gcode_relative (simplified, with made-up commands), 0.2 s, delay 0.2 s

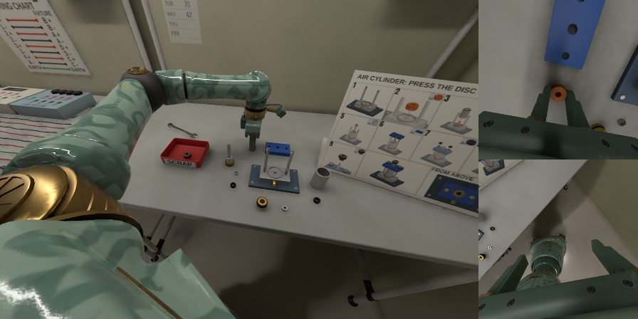R 464 -227 263, 0 0 -100, 0 -100 0, 110. L 567 332 18, 0 1 -100, -85 -53 0, 26. Base. Head 42 44. Camera 181 55 396, 54 48 -69, 67 -75 0

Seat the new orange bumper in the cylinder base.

T2 G91 G1 X-1.8 Y-3.4 Z7.2 A0.0 B0.0 C0.0 S0.1
